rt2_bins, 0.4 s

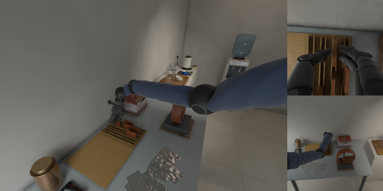R 810 -887 59, 27 -12 -95, -36 -93 2, 19, tips 0 -22 176, 15 20 178, -15 20 178. Base. Camera 509 -146 657, 11 -89 -45, -99 -12 0

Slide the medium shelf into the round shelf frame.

0 128 128 128 128 128 128 238 128 132 128 128 125 128 128 124 128 128 128 128
